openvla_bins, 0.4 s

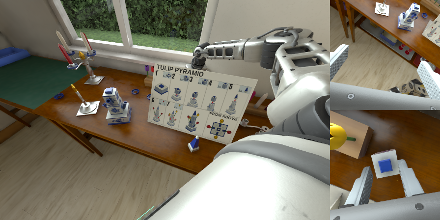R 161 -180 712, -7 45 89, 97 -19 17, 41. L -431 89 -49, 0 -9 100, 99 -10 -1, 110. Base. Head -33 48. Camera 513, 0 -67 -74

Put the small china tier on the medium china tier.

127 133 136 128 128 128 95 128 128 128 128 128 128 255 128 128 128 128 128
